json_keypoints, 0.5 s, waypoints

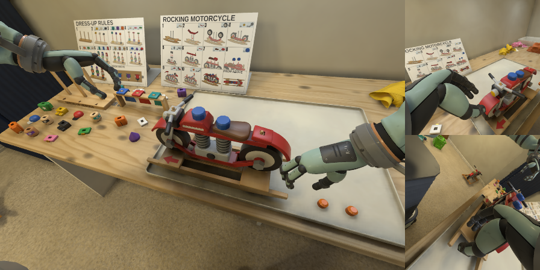R 434 -80 122, 1 2 -100, -9 100 2, 33, tips 13 17 104, 20 62 106, 5 63 105. L 472 343 265, -17 -62 -76, -97 26 0, 23, tips 13 -22 105, 18 -57 106, 3 -58 105. Base. Head 19 31. Camera 241 31 449, 61 28 -74, 31 -94 -10
{"right": {"points": [433.6, -82.0, 241.8, 436.6, -106.5, 121.3, 432.0, -53.2, 122.3], "thumb": [12.6, 16.5, 104.5], "index": [19.9, 62.1, 105.5], "middle": [5.5, 63.1, 105.2]}, "left": {"points": [492.7, 417.6, 356.8, 451.5, 348.5, 265.1, 493.3, 337.4, 264.9], "thumb": [12.6, -21.7, 104.8], "index": [18.0, -57.4, 105.6], "middle": [3.1, -57.6, 104.9]}, "base": [0.0, 0.0, 0.000], "head": [0.335, 0.539]}

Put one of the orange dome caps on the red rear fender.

{"right": {"points": [456.3, -214.7, 182.1, 459.6, -241.2, 62.0, 451.9, -187.5, 62.2], "thumb": [12.7, 16.5, 104.6], "index": [19.9, 61.9, 105.7], "middle": [5.5, 62.9, 105.2]}, "left": {"points": [492.9, 417.1, 356.9, 451.3, 348.1, 265.3, 493.5, 336.9, 265.0], "thumb": [12.8, -21.6, 104.9]}, "head": [0.334, 0.539]}
